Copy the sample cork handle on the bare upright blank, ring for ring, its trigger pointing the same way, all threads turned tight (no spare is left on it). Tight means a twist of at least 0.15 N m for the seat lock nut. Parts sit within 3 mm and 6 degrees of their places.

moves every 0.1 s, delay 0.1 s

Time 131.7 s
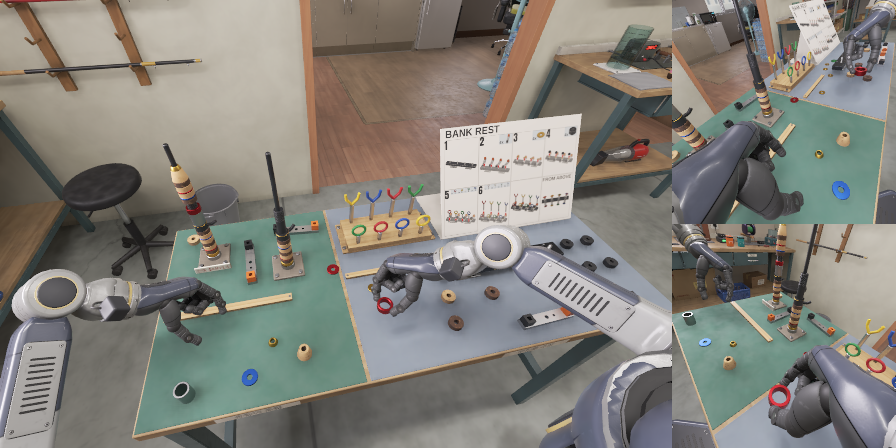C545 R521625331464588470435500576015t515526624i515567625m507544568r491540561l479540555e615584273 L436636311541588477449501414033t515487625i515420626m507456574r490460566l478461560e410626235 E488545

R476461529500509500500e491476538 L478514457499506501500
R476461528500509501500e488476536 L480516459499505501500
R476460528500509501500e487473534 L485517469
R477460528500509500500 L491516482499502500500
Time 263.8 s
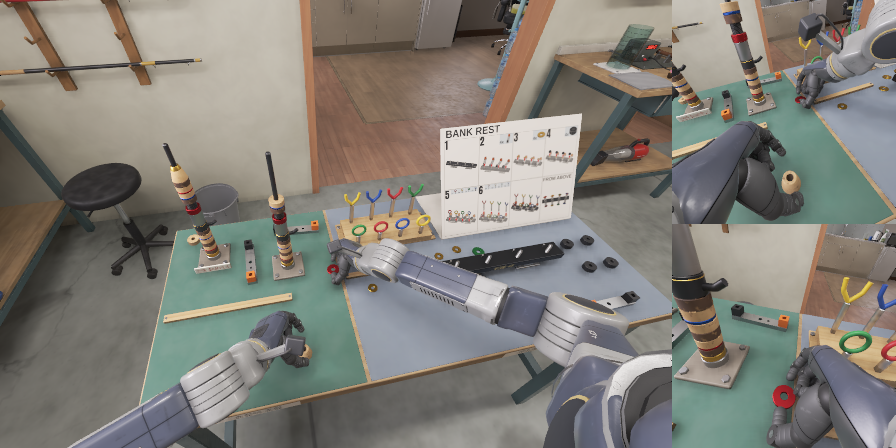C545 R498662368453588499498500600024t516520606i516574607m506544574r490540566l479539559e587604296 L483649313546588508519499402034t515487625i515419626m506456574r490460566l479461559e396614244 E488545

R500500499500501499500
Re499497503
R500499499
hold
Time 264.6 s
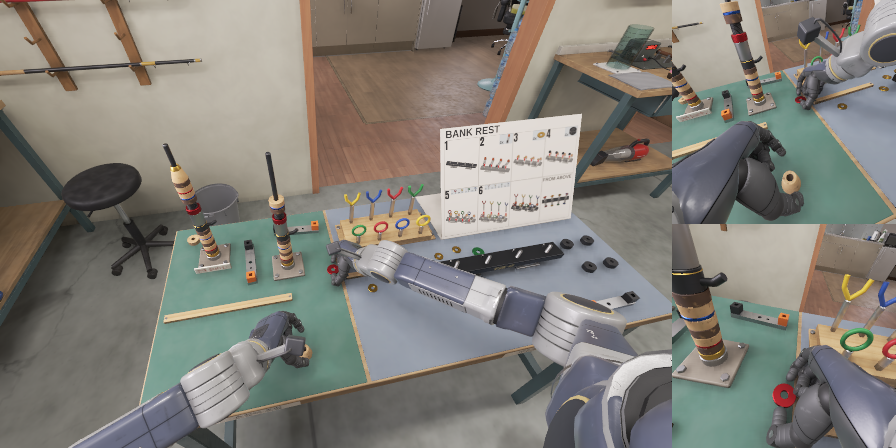C545 R498662368454589499498500600019t517523606i517570607m506544574r490540566l479539560e587604297 L483649313546588508519499402034t515487625i515419626m506456574r490460566l479461559e396614244 E488545

Rt500503500
Ri500496500
Rt500503500i500496500
Rt500499500i500499500
Rt500502499i500497499m500500498r500500499l500500499
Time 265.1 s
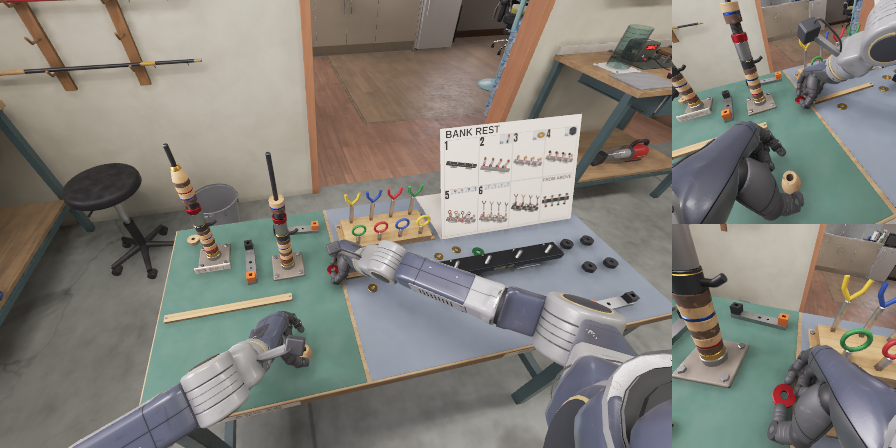C545 R499662368454589499498500600016t517524607i517566608m506544574r490540566l479539560e587604297 L483649313546588508519499402034t515487625i515419626m506456574r490460566l479461559e396614244 E488545

Rt500505498i501495497m500500497r500500497l500500497
Rm500500497l501500497
Rt500507498i501493498m500500497r500500497
Rt500506498m500500497r500500497l501501498
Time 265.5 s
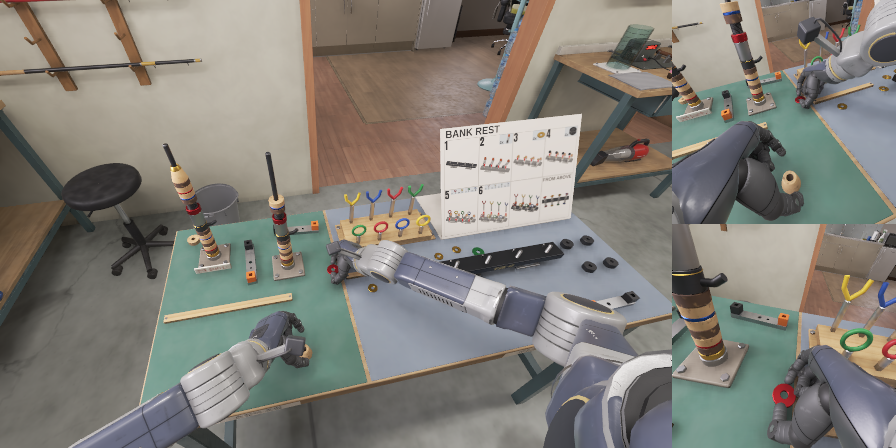C545 R498662368454589499498500600015t517525607i517567608m506544570r490540563l479539557e587604297 L483649313546588508519499402034t515487625i515419626m506456574r490460566l479461559e396614244 E488545

Rm500500497l500500498
Ri501492497m500500497r500500497l500500498
Rm500500497r500500497l500500498
hold
Rm500500497r500501497l500501498
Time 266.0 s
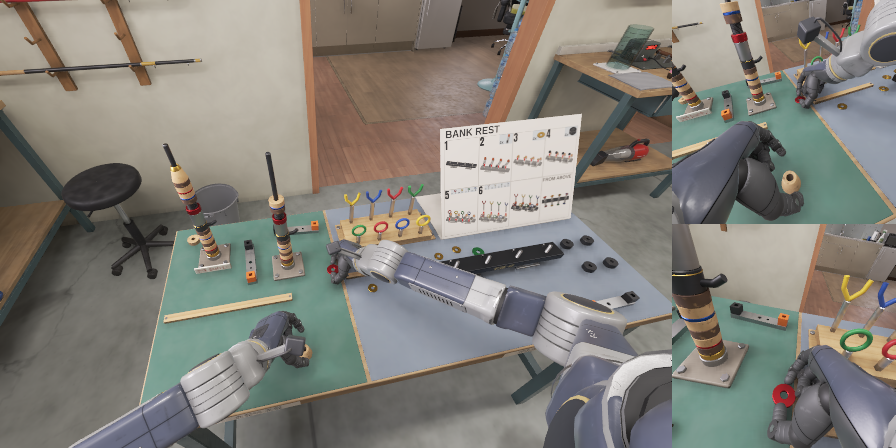C545 R499662368454589499498500600015t517525607i517567608m506544566r490540558l479540553e587604297 L483649313546588508519499402034t515487625i515419626m506456574r490460566l479461559e396614244 E488545

hold
hold
Rm500501498r499501499l500501499
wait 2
Rr500502499
R500498499
R500488499
R499473499
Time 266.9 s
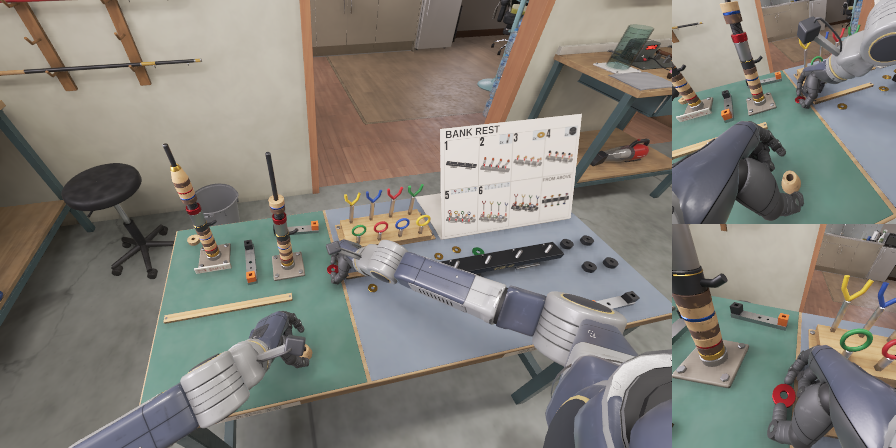C545 R499661367454589499498501600016t517525607i517567608m506545563r490543556l478542551e587603297 L483649313546588508519499402034t515487625i515419626m506456574r490460566l479461559e396614244 E488545

R498459500500499500500e507481511
R496450500500498500500e507474515
R494447500500498500500e505472516
R492447501500498500500e501471517
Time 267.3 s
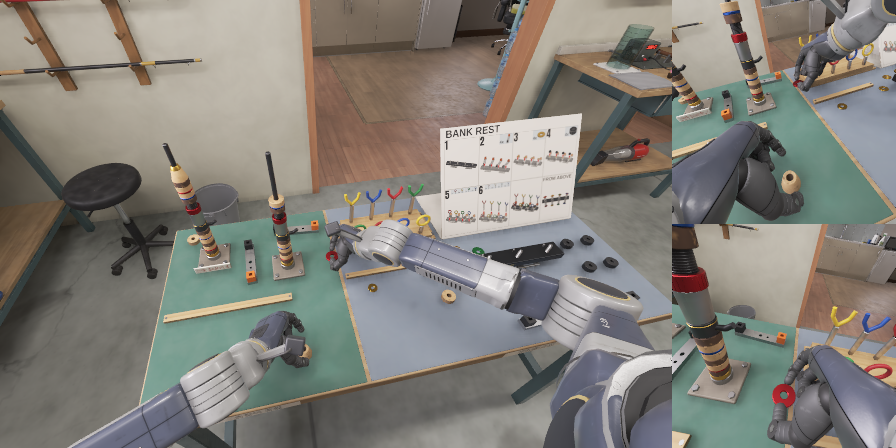C545 R497643368454589498497500600016t517525607i517567608m506545563r490543556l478542551e590593302 L483649313546588508519499402034t515487625i515419626m506456574r490460566l479461559e396614244 E488545

R489447502500498500500e498471517
R488447502500498500500e495471517
R487448501500498500500e493471517
R487448502500498500500e491471516
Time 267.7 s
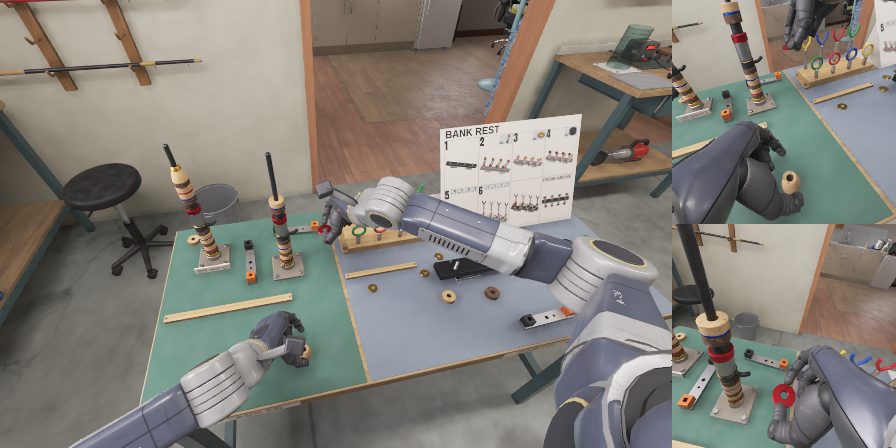C545 R493620369454589497494500600016t517525607i517567608m506545563r490543556l478542551e588581309 L483649313546588508519499402034t515487625i515419626m506456574r490460566l479461559e396614244 E488545

R486448502e489471515
R486448502500498500500e487470514
R486448502e485470513
R486448503500498501500e484472511
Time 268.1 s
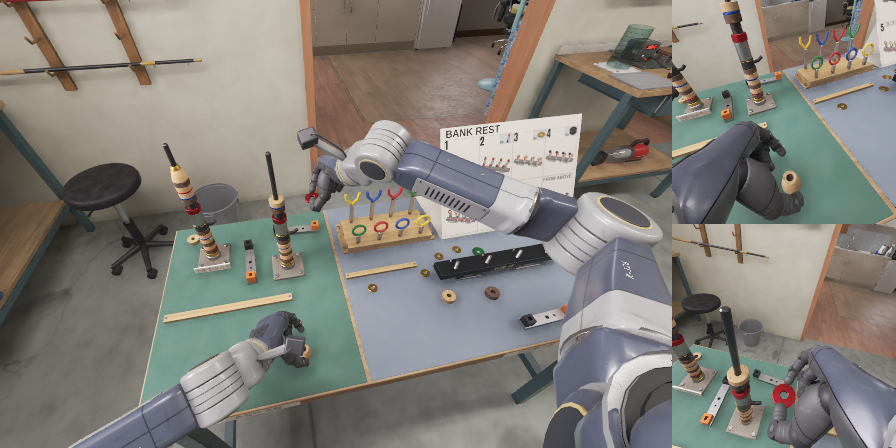C545 R487597370454589496491500600016t517525607i517567608m506545563r490543556l478542551e583567315 L483649313546588508519499402034t515487625i515419626m506456574r490460566l479461559e396614244 E488545

R485449502e481472511
R483453502500499500500e480473509
R482465500
R483478499 L500499499
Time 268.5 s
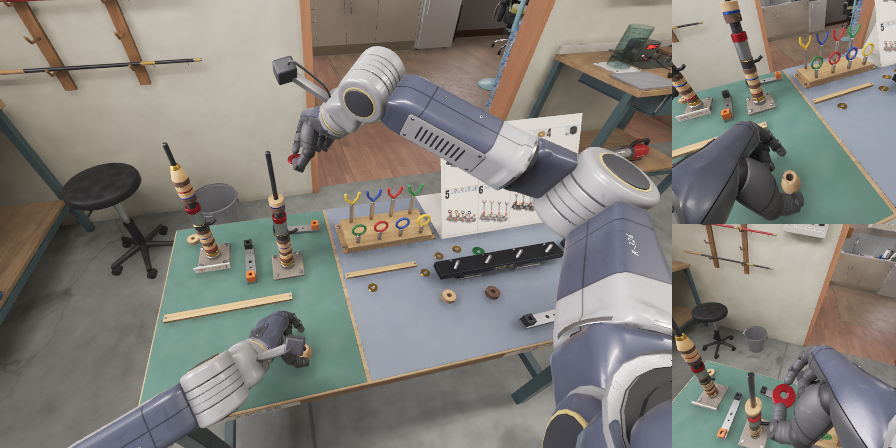C545 R480576372454588495489500599016t517525607i517567608m506545563r490543556l478542551e575555319 L483649313546588508519499402034t515487625i515419626m506456574r490460566l479461559e396614244 E488545

R490490498
hold
hold
hold
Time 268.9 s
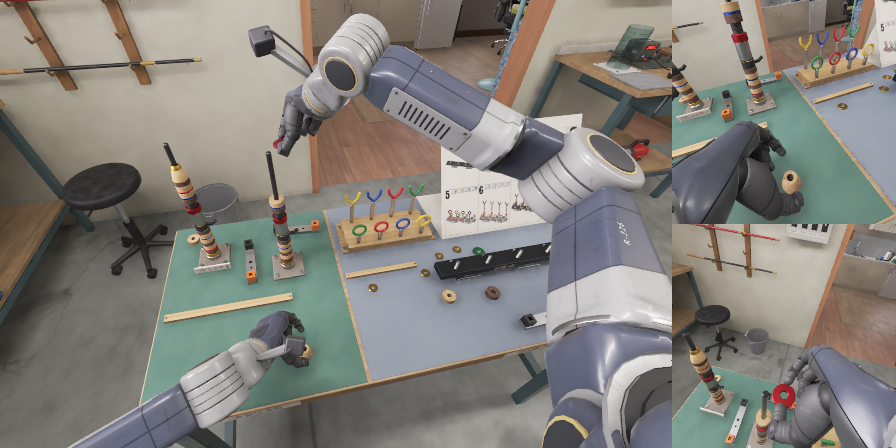C545 R476572371454588495490500599016t517525607i517567608m506545563r490543556l478542551e572554320 L483649313546588508519499402034t515487625i515419626m506456574r490460566l479461559e396614244 E488545

hold
hold
R501500499
hold
hold
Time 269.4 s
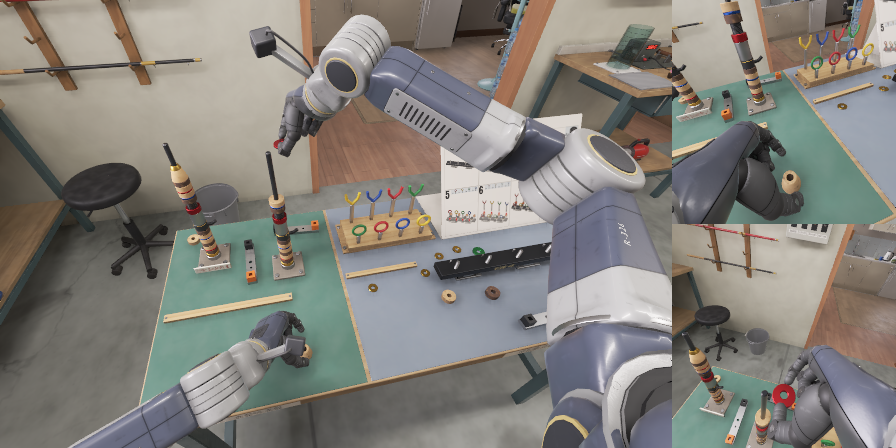C545 R476572371454588495490500599016t517525607i517567608m506545563r490543556l478542551e573554320 L483649313546588508519499402034t515487625i515419626m506456574r490460566l479461559e396614244 E488545

hold
R495500497
R489500496
R486500495
R487501495t499506497l500500499
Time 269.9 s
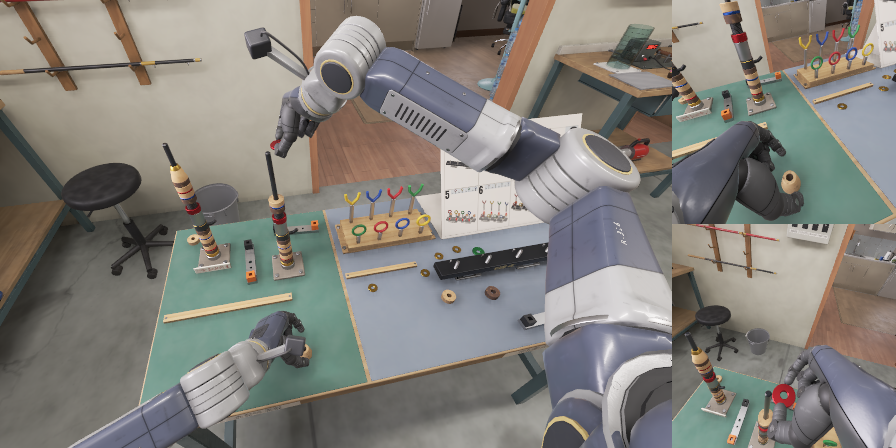C545 R473572371454588495489500599016t517525607i517567608m506545563r490543556l478542551e569554321 L483649313546588508519499402034t515487625i515419626m506456574r490460566l479461559e396614244 E488545

R490502496
R494503498
R498504500
R500504501
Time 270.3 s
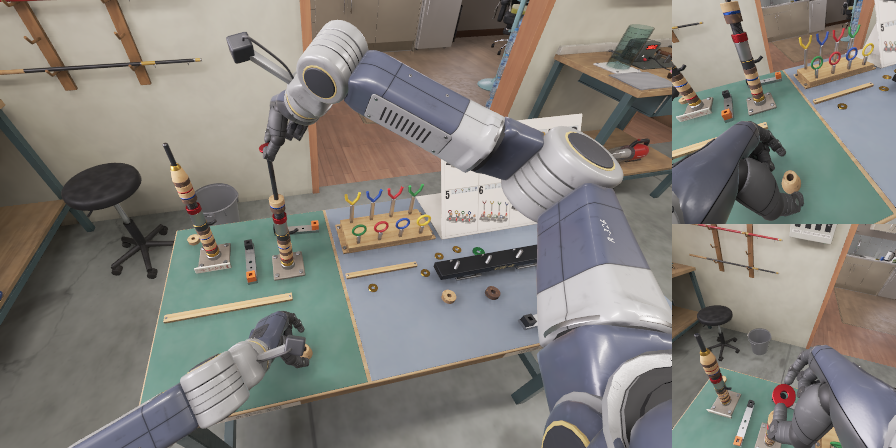C545 R469574370454589495490500599016t517525607i517567608m506545563r490543556l478542551e567555322 L483649313546588508519499402034t515487625i515419626m506456574r490460566l479461559e397614244 E488545

R500504501
R500503500
R500503500
R501503499
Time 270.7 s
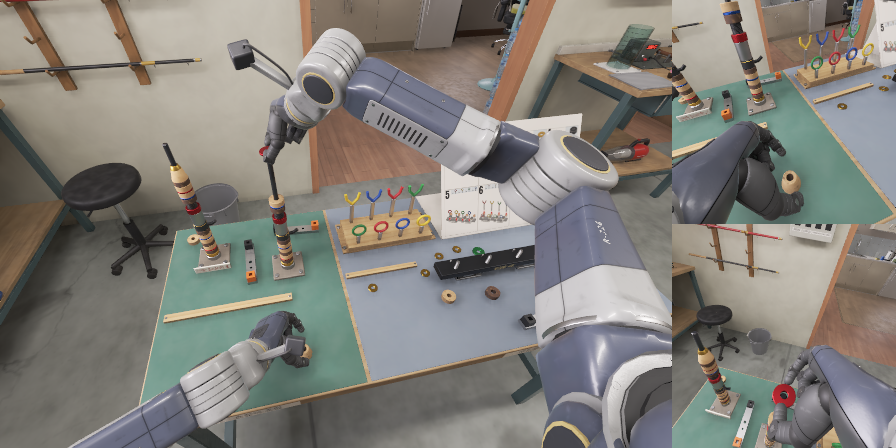C545 R469576371454588495490500599016t517525607i517567608m506545563r490543556l478542551e567556322 L483649313546588508519499402034t515487625i515419626m506456574r490460566l479461559e396614244 E488545

R501506499e501501500
R500508500e501501500
hold
R501501499
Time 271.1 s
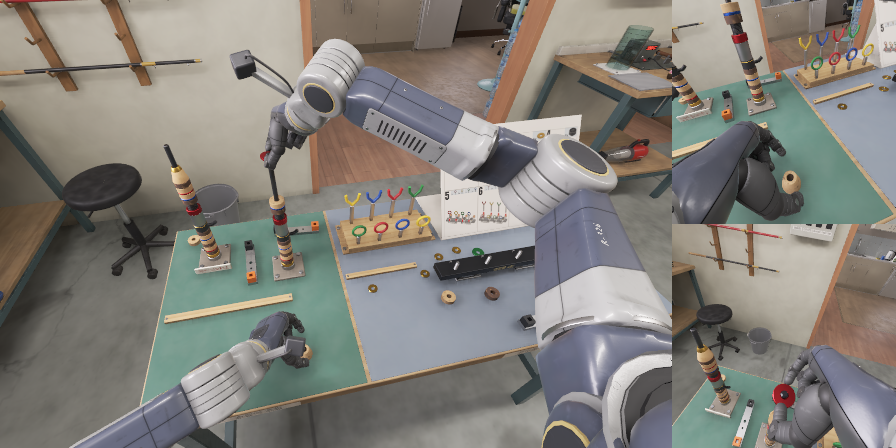C545 R469579371454588495489500599016t517525607i517567608m506545563r490543556l478542551e568557322 L483650313546588509519499402034t515487625i515419626m506456574r490460566l479461559e396614244 E488545

hold
hold
R500511499
R500525499
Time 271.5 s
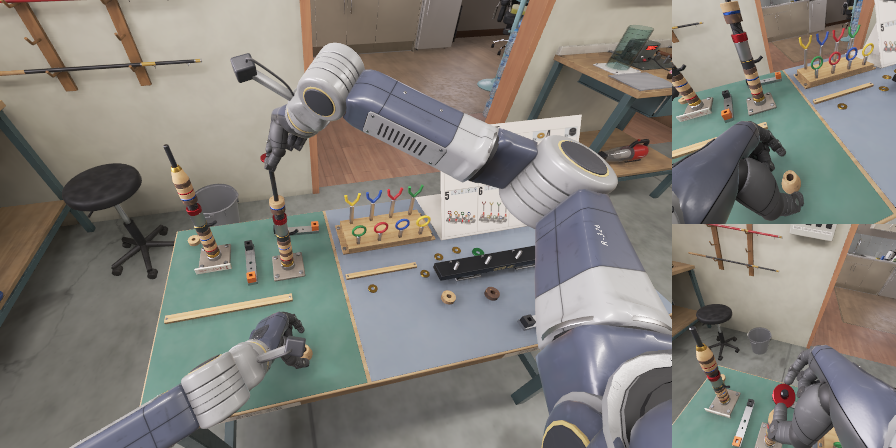C545 R469581371454589495490500599016t517525607i517567608m506545563r490543556l478542551e568558322 L483650313546588509519499402034t515487625i515419626m506456574r490460566l479461559e397614244 E488545

R501539500
R501546500e504523498
R500542499e505520497
R500532499e501517498
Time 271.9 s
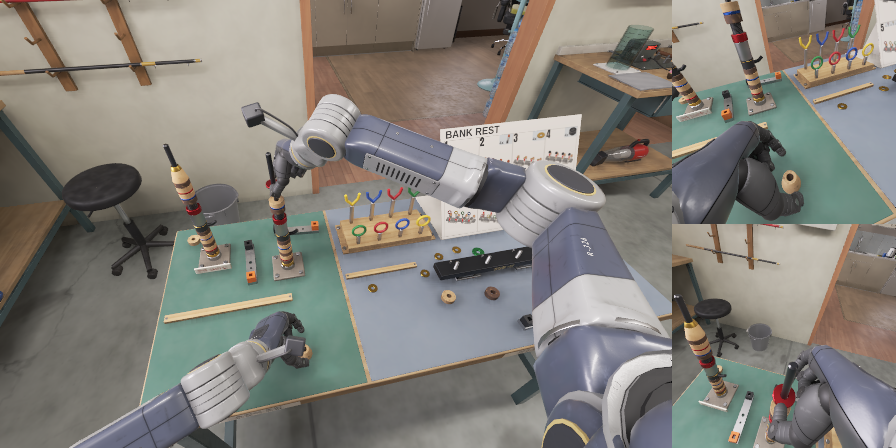C545 R469599371454588495489500599016t517525607i517567608m506545563r490543556l478542551e570567321 L483649313546588508519499402034t515487625i515419626m506456574r490460566l479461559e396614244 E488545

R501519499e499511499
R501509499e501506499
R500503499
R500502499
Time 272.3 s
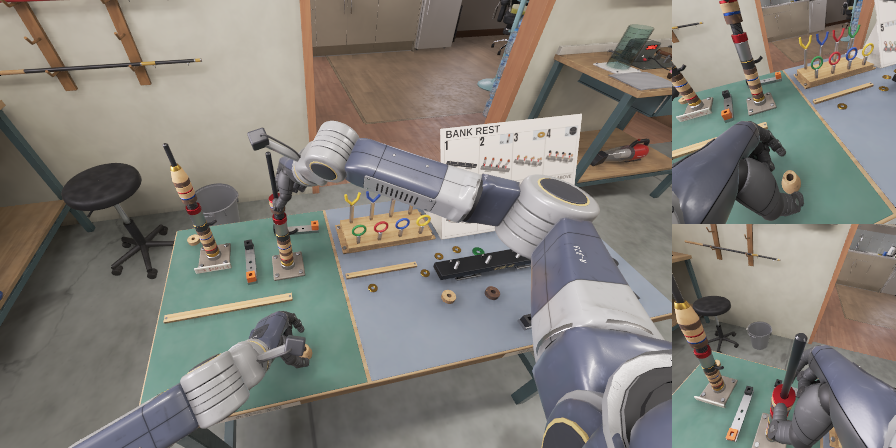C545 R469604371453588495490500599016t517525607i517567608m506545563r490543556l478542551e570570321 L483649313546588509519499402034t515487625i515419626m506456574r490460566l479461559e396614244 E488545

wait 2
Rt499505499i501493499
Rt501500507i499502509m500500502
Rt500487515i497520517m500499505r500498502l501499501
Rt498471516i496533515m500499509r500499504
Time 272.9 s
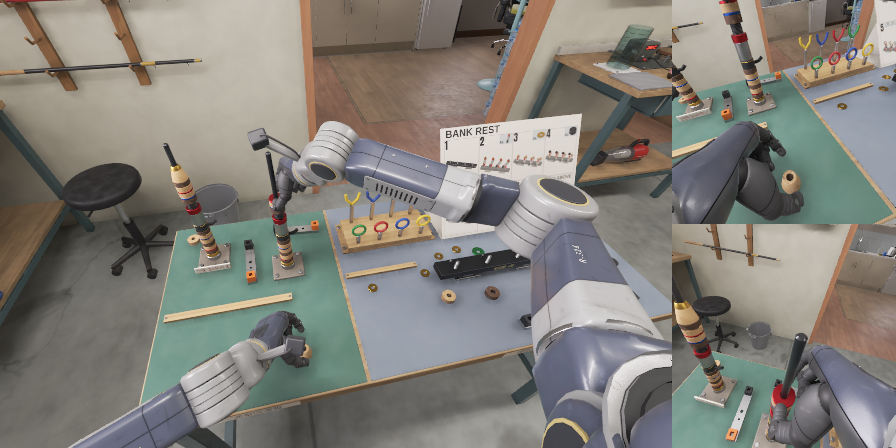C545 R469603371453588495490500599016t517525610i517567614m506545564r490543556l478542551e570570321 L483649313546588509519499402034t515487625i515419626m506456574r490460566l479461559e396614244 E488545

Rt496464511i500531506m500499509r500497507l501497505
Rt500474504m500500506r500499508l500499505
Rt500489499i502508499m500500503l500499504
Rt500496499i500504499l500500502
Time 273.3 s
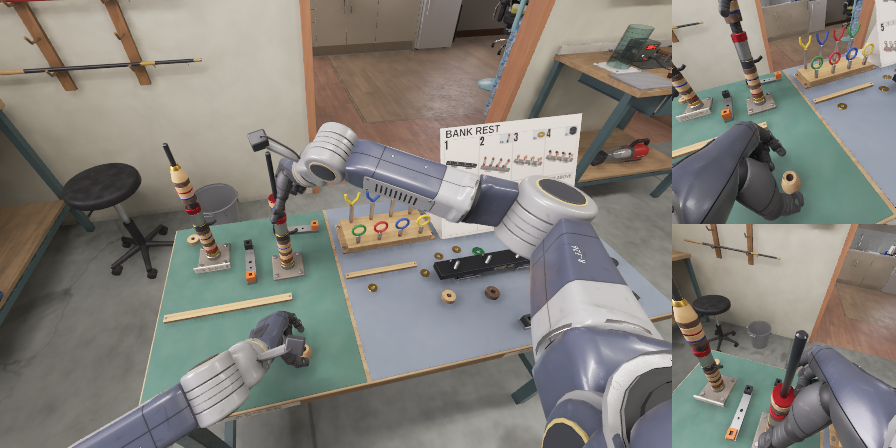C545 R469605371454588495490500599067t516491624i515602625m506543573r490540564l478539556e570570320 L483649313546588508519499402034t515487625i515419626m506456574r490460566l479461559e397614243 E488545

Rt499497499l500500502
hold
R507498500t500510501i500492501l501500503
R518496501t500512501i500488501l501500502
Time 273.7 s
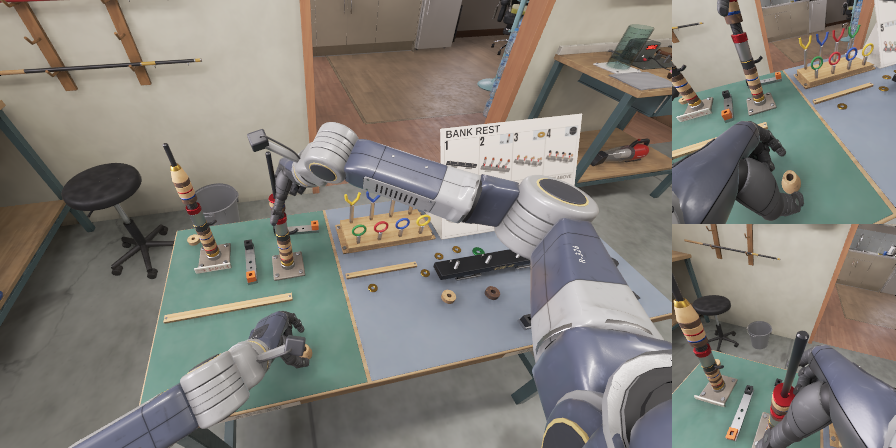C545 R469604371454588495489500599071t515488623i515605624m506543574r490541565l478539558e571570320 L483649313546588509519499402034t515487625i515419626m506456574r490460566l479461559e396614244 E488545

R529497500500504500500t500512501i500488501
R536499498500511500500t500511500i500493499e526500490
R538503495500516500500t500512500i500491499e526500489
R537508492500517500500t500501500i500499500e521504489
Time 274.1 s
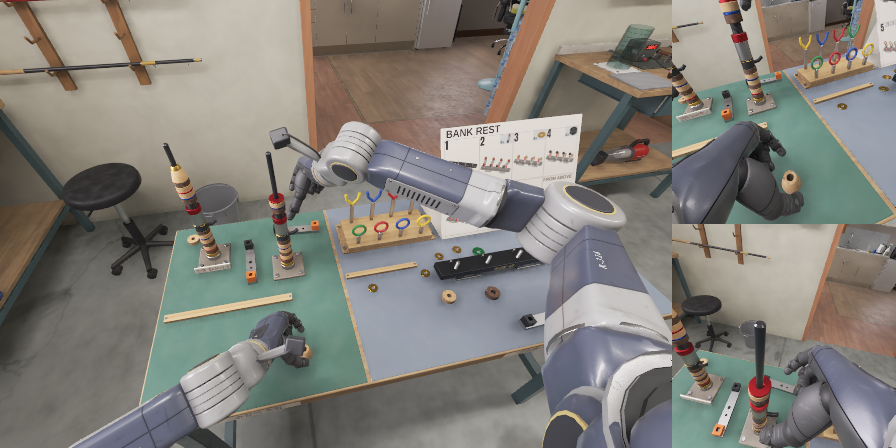C545 R485604370453588502504500600045t515506625i515589625m506543574r490541566l479539559e581571316 L483649313546588509519499402034t515487625i515419626m506456574r490460566l479461559e396614244 E488545

R535512490500517500500t500505500i500494500m500500499r500500499l500500499e520509488
R534515489500517500500t500502500m500500501r500499501l500500501e517510488
R534517488500517500500i500496500l500500501e514511488
R534517488500518499500t500503500i500497500m500500501l500500501e514512488
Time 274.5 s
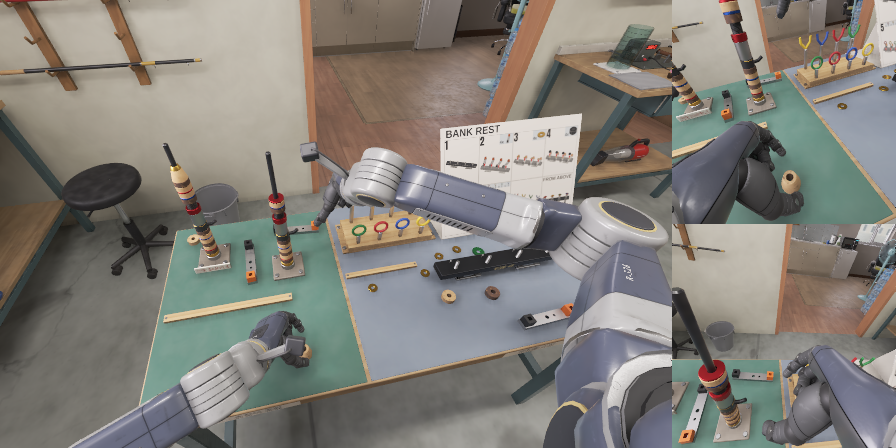C545 R498609367455588513526500596039t516510625i515584625m506543574r490540566l479539560e590575310 L483649313546588508519499402034t515487625i515419626m506456574r490460566l479461559e396614244 E488545

R533517488500518499500i500497500m500500499r500500499l500500499e512513488
R533517488499517500500t500507500i501492500m500500497r500501498l500500498e512512487
R533517488499517500500t500501500i500498500m499500500r500501500l501500500e511512487
R533517488500517499500i500501500m500500501r500500501e509514487
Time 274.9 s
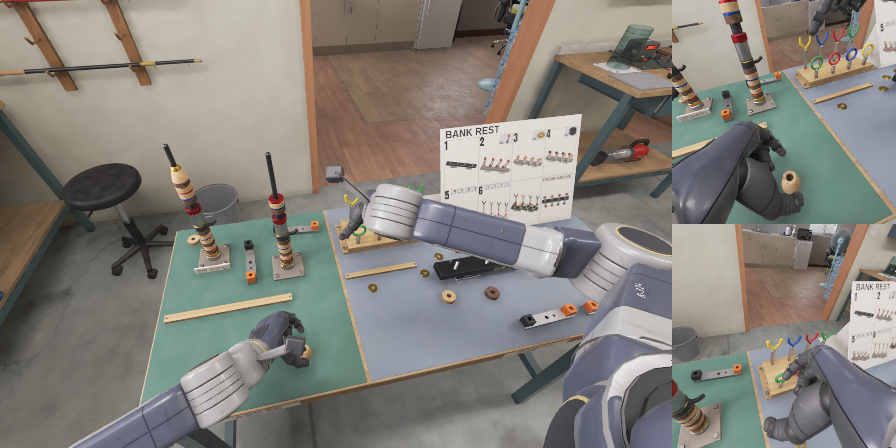C545 R513617363459588524551500586032t515514625i516578626m506543573r490540565l478539559e595581304 L483649313546588508519499402034t515487625i515419626m506456574r490460566l479461559e396614244 E488545

R532517488500517499500i499504500l500500501e508514487
R532517488500517500500e508511487
R532516488500518500500e508511487
R532516488500518500500e507512486
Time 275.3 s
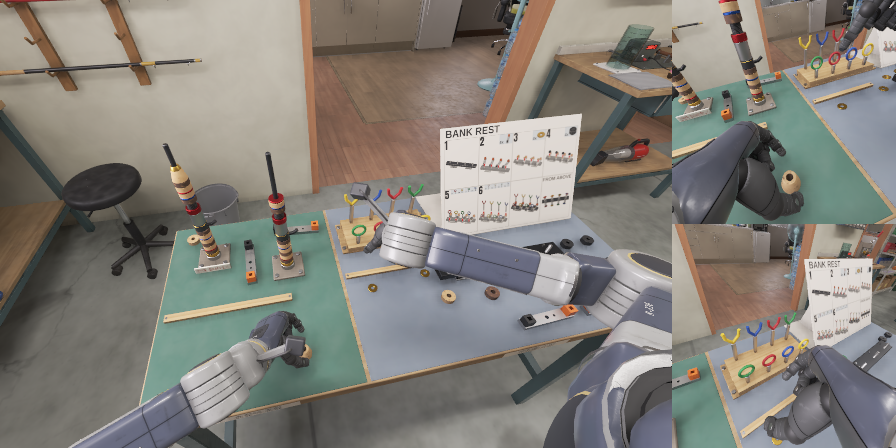C545 R529626357468588535574500567035t515512625i515581626m506543574r490540566l478539560e599586297 L483649313546588508519499402034t515487625i515419626m506456574r490460566l479461559e396614244 E488545

R533517489500517499500e507512485
R533517489500517499500e506512485
R532516488500517500500e506512484
R532516488500517500500e505510485
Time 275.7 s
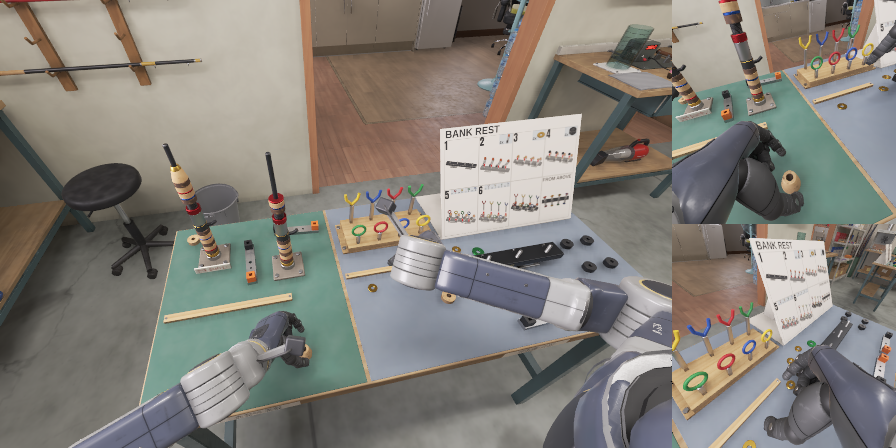C545 R542632353477588541588500548035t515512625i515581626m506543574r490540566l478539560e603592290 L483649313546588508519499402034t515487625i515419626m506456574r490460566l479461559e396614244 E488545

R532517489500518500500
R532517489500518500500
R533518489499517499500
R533519489499515499500e506507483
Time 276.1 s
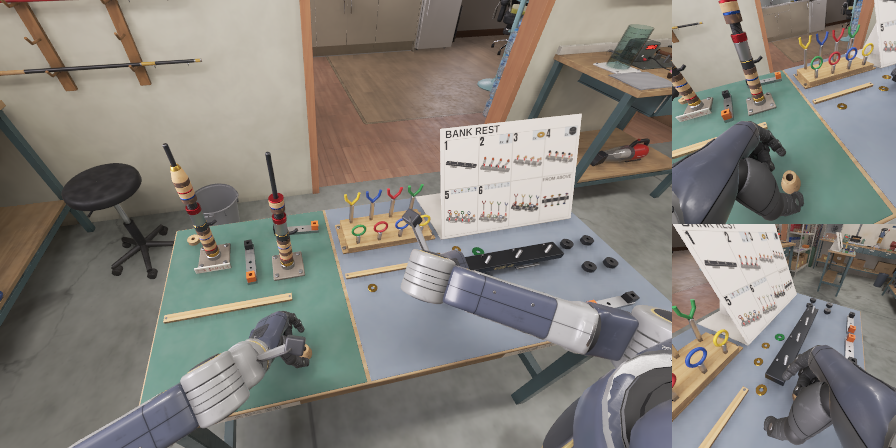C545 R557640349489588546597500524035t515512625i515581626m506543574r490540566l478539560e605597282 L483649313546588508519499402034t515487625i515419626m506456574r490460566l479461559e396614244 E488545

R528519490500511500500e507504483
R519519493e506502486
R510514496
R504506498
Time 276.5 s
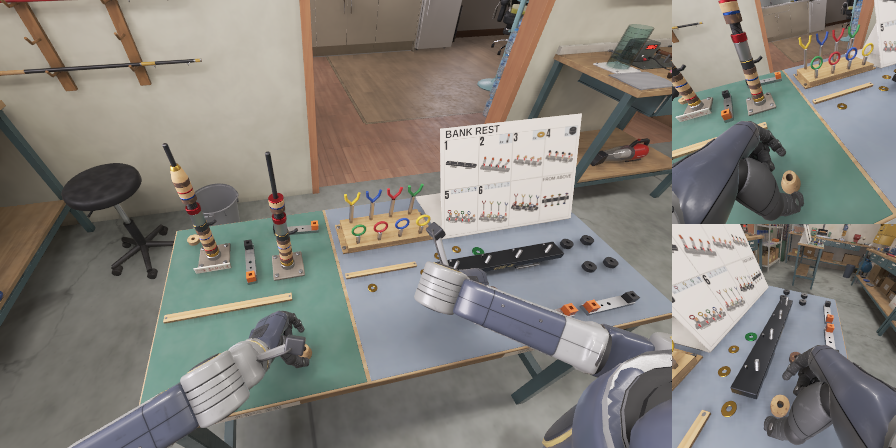C545 R568649345495588547599500511035t515512625i515581626m506543574r490540566l478539560e607598276 L483649313546588508519499402034t515487625i515419626m506456574r490460566l479461559e396614244 E488545

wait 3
R500499499
hold
R500498499
hold
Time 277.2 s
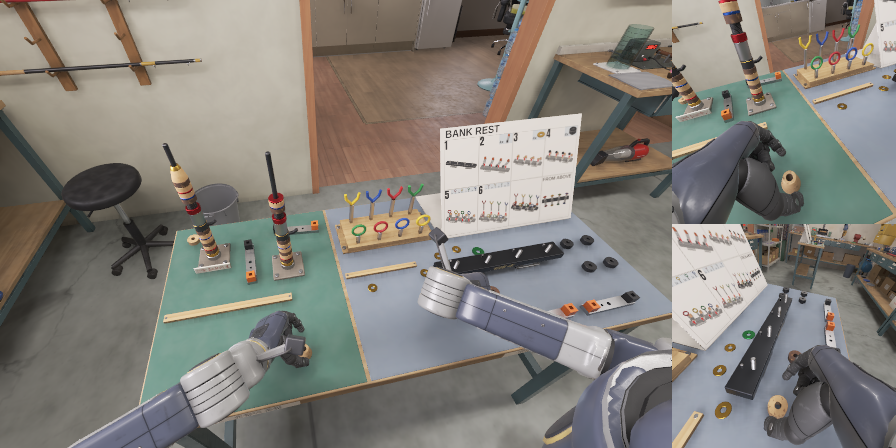C545 R569649345495588547599500511035t515512625i515581626m506543574r490540566l478539560e607598275 L483649313546588508519499402034t515487625i515419626m506456574r490460566l479461559e396614244 E488545

hold
hold
R499510499t499505500i500495500
R499520499
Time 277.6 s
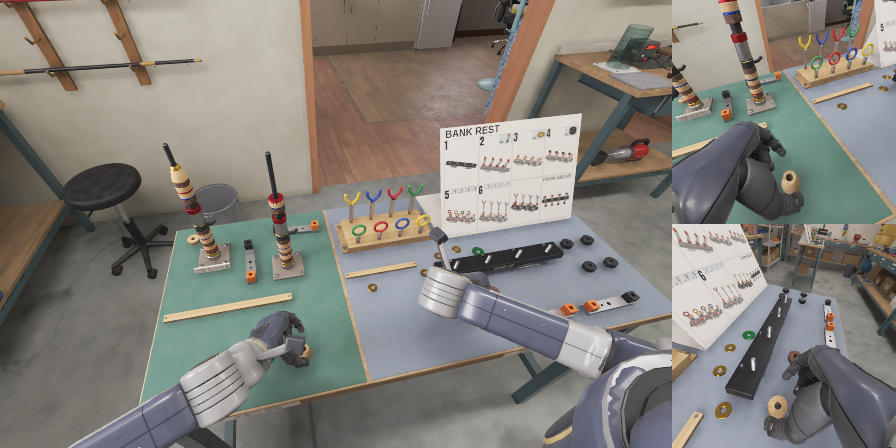C545 R568652345495588546599500511032t515514625i515579626m506543574r490540566l478539560e607598275 L483649313546588508519499402034t515487625i515419626m506456574r490460566l479461559e396614244 E488545

R499520499t500505500i500495500
R500515499t500504500i500494500
R500508499t500504500i500494500e496507497
Rt500504500i500494500e497504498
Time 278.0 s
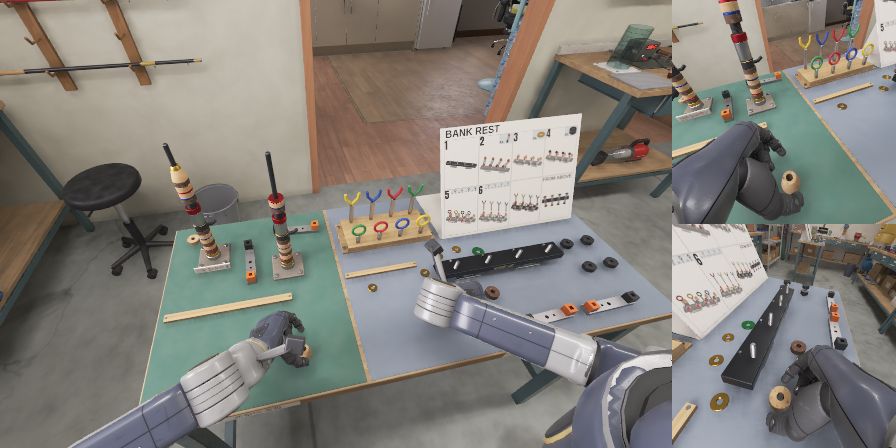C545 R568657345495588547599500511024t515519625i515572626m507543574r490540566l478539560e606602274 L483649313546588508519499402034t515487625i515419626m506456574r490460566l479461559e396614244 E488545

Rt500505500i500494500
Rt500505500i500494500
Rt500505500i500494500
Rt500506500i501494500
